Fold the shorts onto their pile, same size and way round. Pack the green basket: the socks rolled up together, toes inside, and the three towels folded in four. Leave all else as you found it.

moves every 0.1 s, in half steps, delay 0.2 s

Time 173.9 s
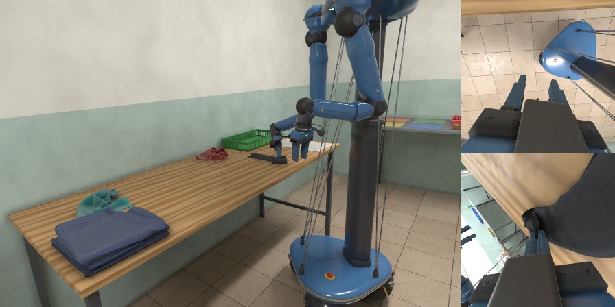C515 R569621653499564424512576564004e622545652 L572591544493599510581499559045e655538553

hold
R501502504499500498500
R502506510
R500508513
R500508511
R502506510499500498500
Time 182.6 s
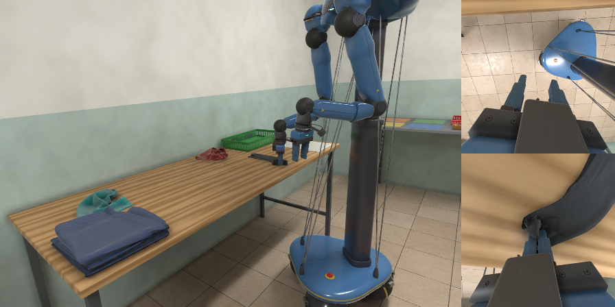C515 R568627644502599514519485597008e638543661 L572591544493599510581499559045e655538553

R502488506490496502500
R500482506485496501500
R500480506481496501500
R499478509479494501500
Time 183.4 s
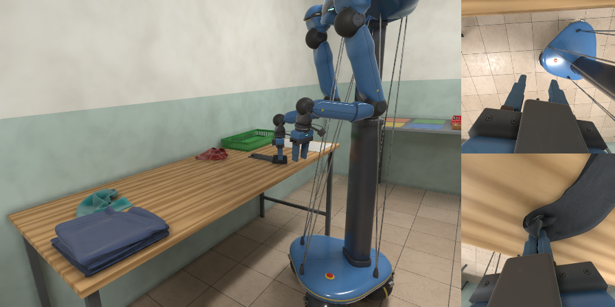C515 R569621647501600493513506599007e645541656 L572591544493599510581499559045e655538553

R499488515474490499500
R499492515474490499500
R499498515474490499500
R497500516474492499500
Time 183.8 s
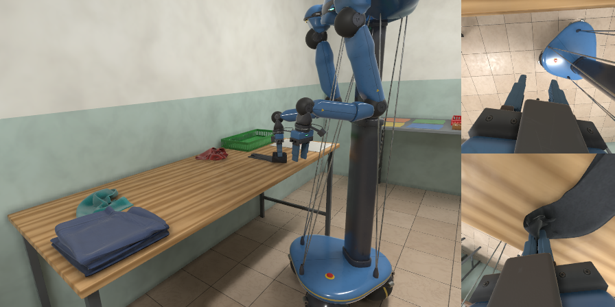C515 R569617650502596471505529596007e642542648 L572591544493599510581499559045e655538553

R500500517474492499500
R500500517475490496500
R499500515478492498500
R499500513482494498500
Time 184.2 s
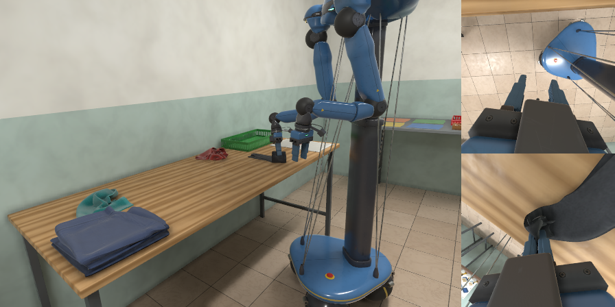C515 R568617654505588453499547588007e633544647 L572591544493599510581499559045e655538553

R499500509489496498500
R500500506493496498500
R501500502496498500500
hold
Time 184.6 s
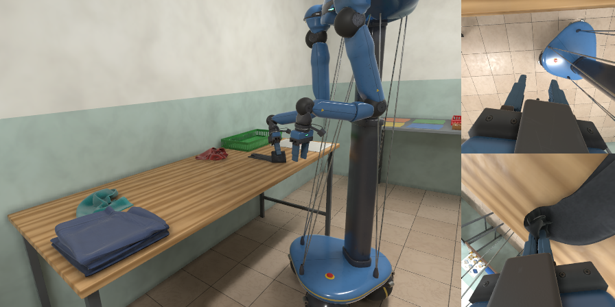C515 R568617657508582443496557582007e628544649 L572591544493599510581499559045e655538553

hold
R501502502497498499500
R500502506493498498500
R500504511487496499500
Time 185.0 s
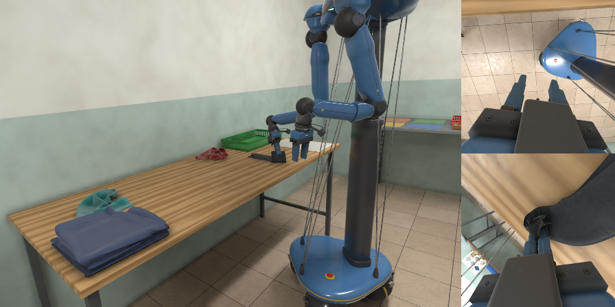C515 R568617657509581442496558581007e627545650 L572591544493599510581499559045e655538553

R499506515483494500500
R498508518482492498500
R498510518482490496500
R496512518480490497500
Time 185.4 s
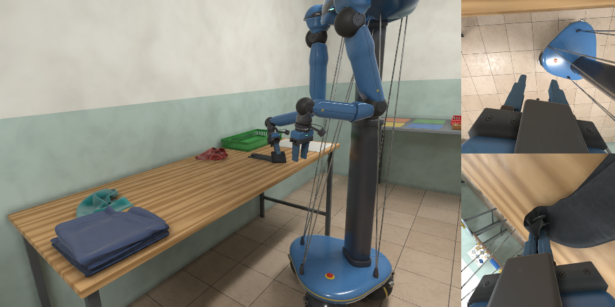C515 R568618659512574434494567574007e619545655 L572591544493599510581499559045e655538553

R498510518482492496500
R497510516486492497500
R498510511489492498500
R499506509491494499500
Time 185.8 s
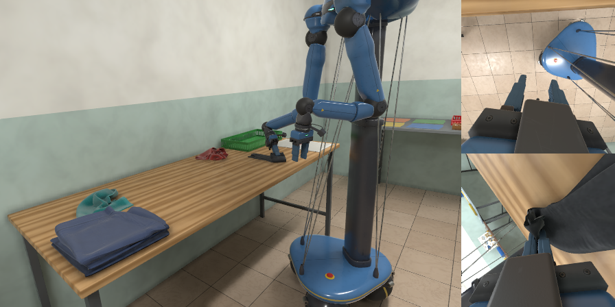C515 R567621663519564425491577563007e608544664 L572591544493599510581499559045e655538553

hold
R501502502497500499500
hold
hold
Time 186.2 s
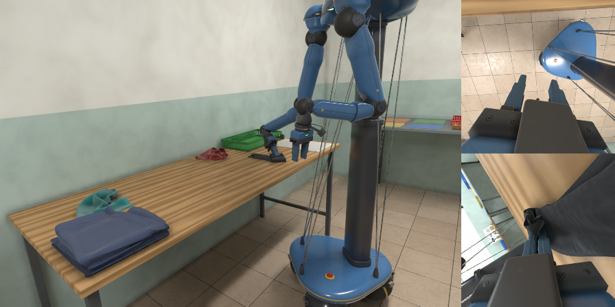C515 R567622665522559423490580559007e604543667 L572591544493599510581499559045e655538553

hold
hold
hold
hold
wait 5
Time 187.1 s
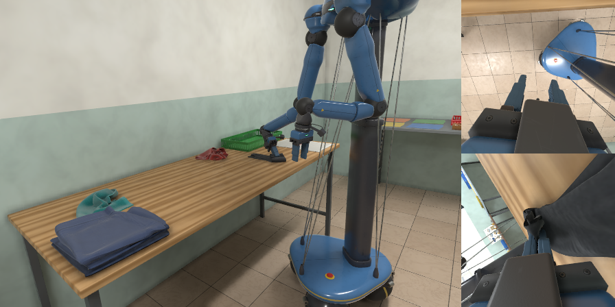C515 R567622665522559422490581558007e604543668 L572591544493599510581499559045e655538553

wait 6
R499496498
R499494498500500500517
R502492499
R501488502500498500518
R497482514503500501500
R493478528507500502519
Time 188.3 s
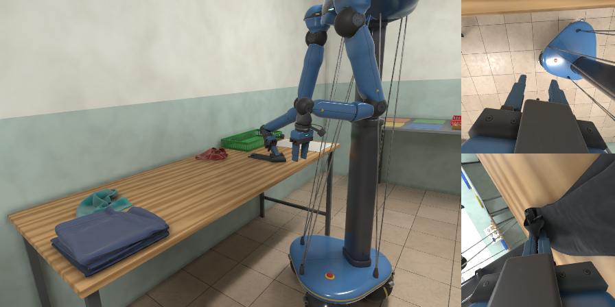C515 R567621665522559422490581558007e605543667 L572591544493599510581499559045e655538553

R492478535511500502500
R491480533514498503505
R494480519517498504500
R500480504521500505507
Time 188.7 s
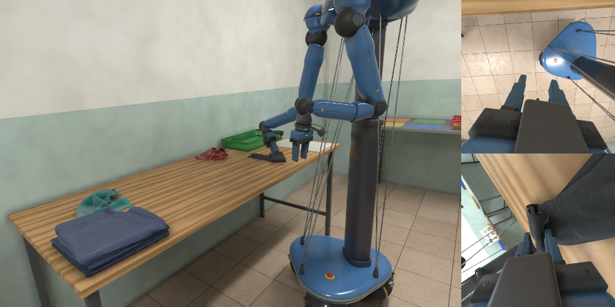C515 R566617671522565427488576564031e607543666 L572591544493599510581499559045e655538553

R501480497526500505500
R502480493526498505506
R503480490528498507500
R503484490531498508506
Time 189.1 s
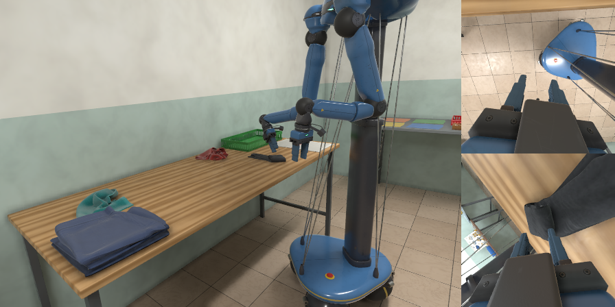C515 R565612672519577439485564576044e615545658 L572591544493599510581499559045e655538553

R503488490528498507500
R501494491526498507505
R503498490527498509500
R504498488527496509505
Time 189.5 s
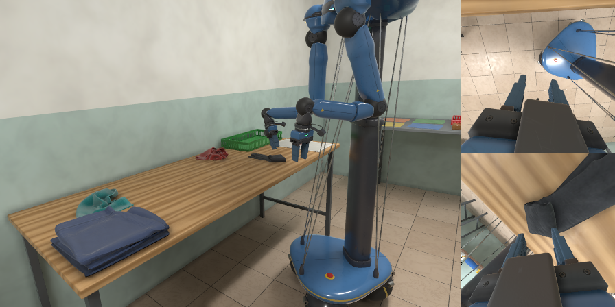C515 R566609670516589458481544588055e624545651 L572591544493599510581499559045e655538553

R503500486524496508500
R503500484524498508505
R504500483525498510500
R504500483525496510504
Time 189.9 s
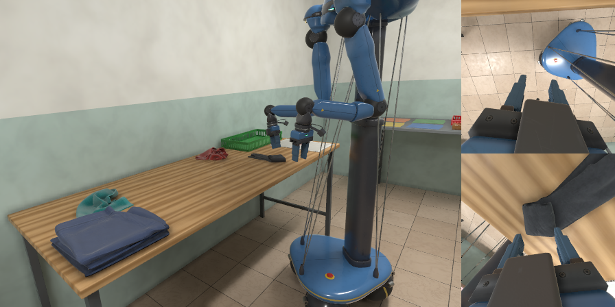C515 R566609667510597477476524594065e634543648 L572591544493599510581499559045e655538553

R504500483522496509500
R503498486518498508500
R503500490513500506500
R502500493508500504500
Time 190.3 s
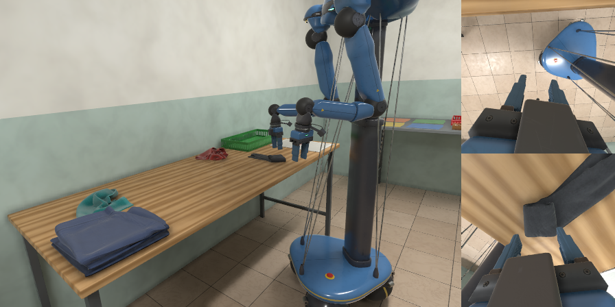C515 R568609664504600496473505596069e644541649 L572591544493599510581499559045e655538553

hold
hold
hold
R499504496503502501497
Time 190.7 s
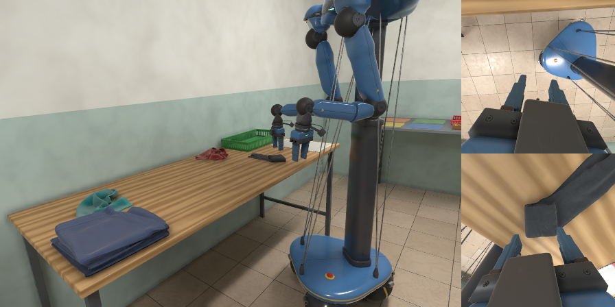C515 R568609662501600501473499596069e646541650 L572591544493599510581499559045e655538553

R499508492508504504489
R498514490512508504500
R497518486515512505480
R498524488515510505500
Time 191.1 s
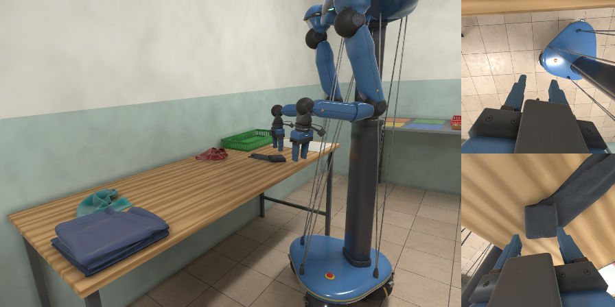C515 R567610662500600504474496597069e646541652 L572591544493599510581499559045e655538553

R498528490514508503500
R498530494511506502500
R499530498507504502500
R500532500505502502500
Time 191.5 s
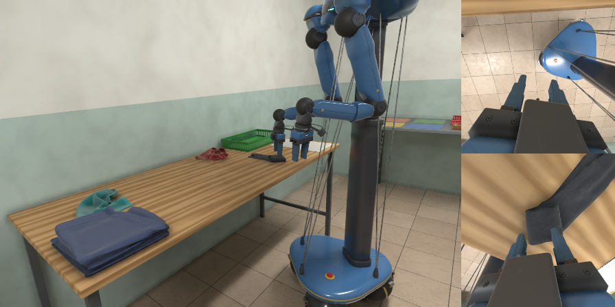C515 R567615659498599515482485597049e647541656 L572591544493599510581499559045e655538553

R500534500505502502500
R500530500
R500524500
R500516500
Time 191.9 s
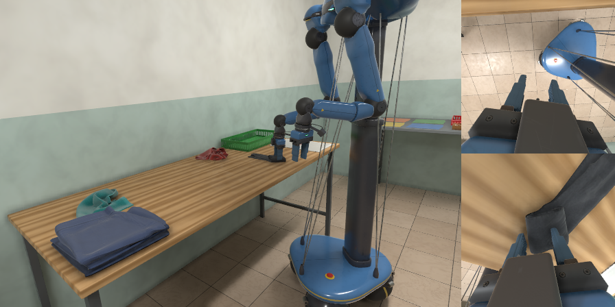C515 R567623659496598521485479597049e644541658 L572591544493599510581499559045e655538553

R500510500
R502506499
hold
hold
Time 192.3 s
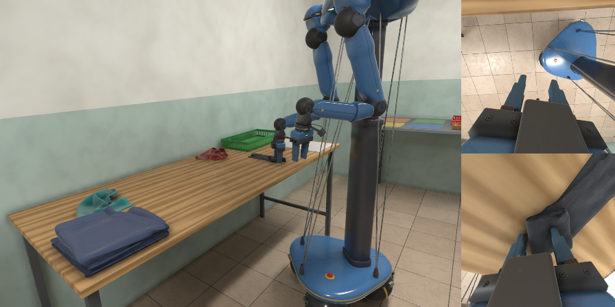C515 R567626659496598521485479597049e643542658 L572591544493599510581499559045e655538553

hold
R501500502500500500495
R500500504500500500490
hold
R499502503500500500485
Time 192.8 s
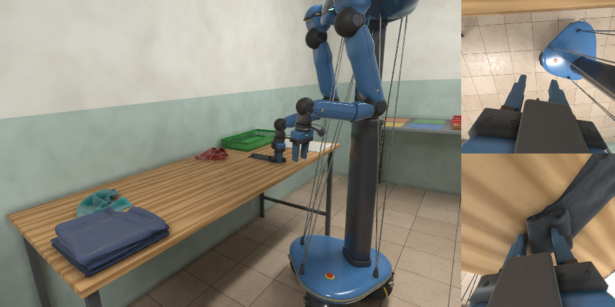C515 R567626659496598521485479597049e644542658 L572591544493599510581499559045e655538553

R500502504
R500500504499500498493
hold
R499500503500500500496
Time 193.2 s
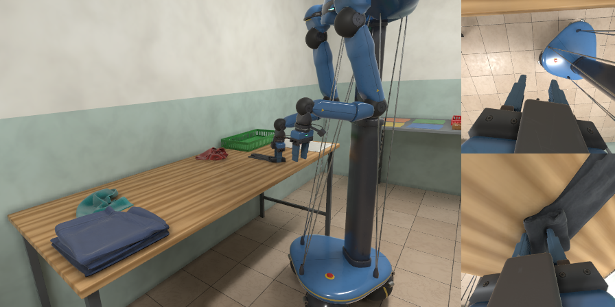C515 R567626660496598521485479596028e644542658 L572591544493599510581499559045e655538553

hold
R499502503500500500494
R500502504
R500500504500500500495
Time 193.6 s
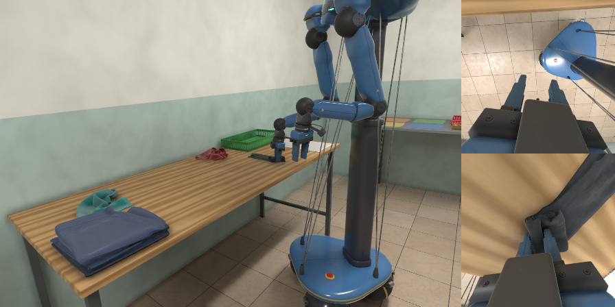C515 R567626661496598521485478596019e643542657 L572591544493599510581499559045e655538553

hold
R501502504500500500495
R500502504
R500502504497500499494
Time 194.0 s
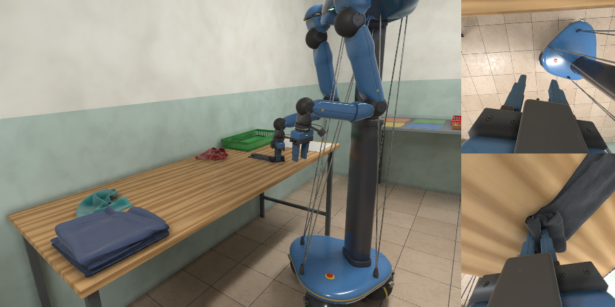C515 R567626661496598521485478596011e644542657 L572591544493599510581499559045e655538553

R500502504497500499495
R499502503500500500500
R499502503
R500504504
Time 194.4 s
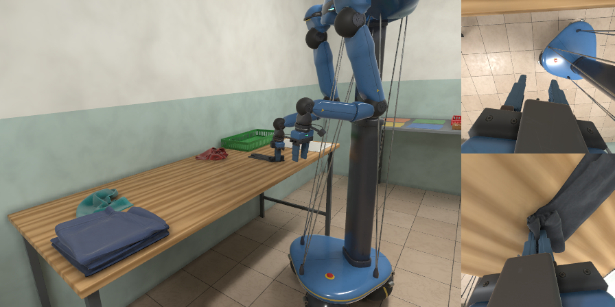C515 R566626662496598521485479597009e644542656 L572591544493599510581499559045e655538553

hold
hold
hold
R501498502497498499500
R500492504493498498500
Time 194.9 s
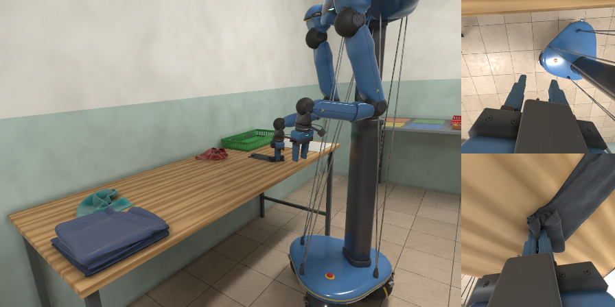C515 R566626662496598521485479597009e644542656 L572591544493599510581499559045e655538553

R498488505487498499500
R498482505484496497500
R498478507481492494500
R495476508476490494500
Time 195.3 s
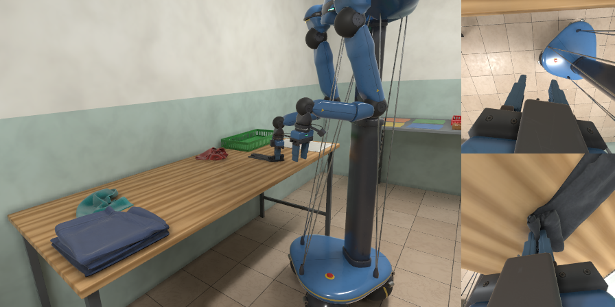C515 R566624663497599514483486598009e644542653 L572591544493599510581499559045e655538553

R493476509474490495500
R492476512474488495500
R492478514476486492500
R492480514476486492500
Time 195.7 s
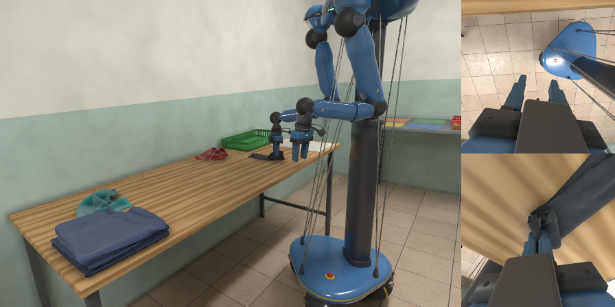C515 R565619665501600496475504597009e639543649 L572591544493599510581499559045e655538553

R490484514476484492500
R488488515475484490500
R489494517477484489500
R489498517477482489500
